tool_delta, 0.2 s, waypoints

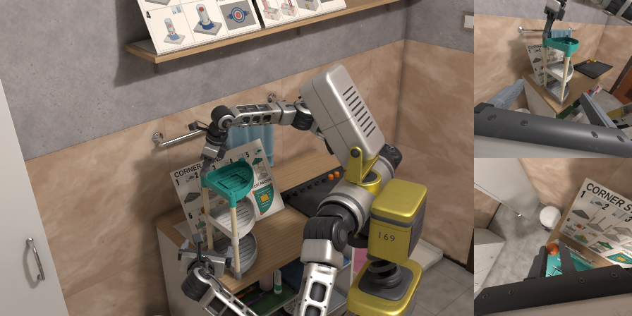R -154 820 1455, -36 93 7, 18 0 98, 23. L -130 877 1122, 5 24 97, 98 18 -10, 110. Base. Camera 1171, -3 47 88, 100 6 0

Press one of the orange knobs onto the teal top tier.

R494500518500498500477 L499499501500500500500 B500500500
